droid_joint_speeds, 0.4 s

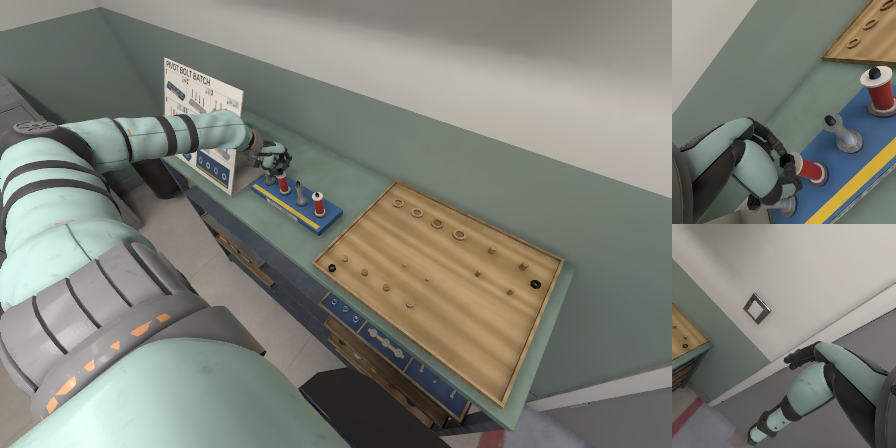R joints 103 99 -51 105 140 -117 75, 406 -351 507, 0 0 -100, 100 0 0, 81, tips 13 -10 103, 18 89 104, 3 90 105. L joints 3 93 -20 88 107 -37 2, 430 569 93, -1 1 -100, -100 3 1, 6, tips 15 -26 90, 15 -51 91, 6 -36 54. Torso joints 278. Base. Head 40 47. Camera 99 52 580, 45 44 -77, 64 -76 -6

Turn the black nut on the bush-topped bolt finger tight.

[-0.01, 0.00, 0.00, 0.00, -0.01, 0.01, -0.01, 0.00, 0.000, 0.000, 0.000, 0.000, 0.000, 0.000, 0.000, 0.000, 0.000, 0.73, -0.66, 0.20, -1.10, 1.21, -2.04, -2.05, 1.00, 0.000, 0.000, 0.000, 0.000, 0.000, 0.000, 0.000, -0.001, -0.003, 0.001, 0.000, 0.000, 0.000, 0.00, 0.00]
